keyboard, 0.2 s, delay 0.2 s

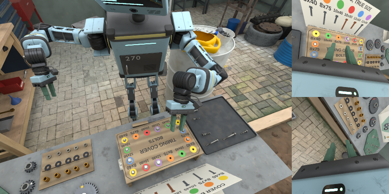R -514 572 494, 5 90 -42, -7 -42 -90, 33. L 121 570 298, -11 81 -58, -94 -27 -21, 32. Base. Camera 838, -2 77 64, 100 2 0

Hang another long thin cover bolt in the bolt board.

L> d27 r11 w30 i4 q6 j5
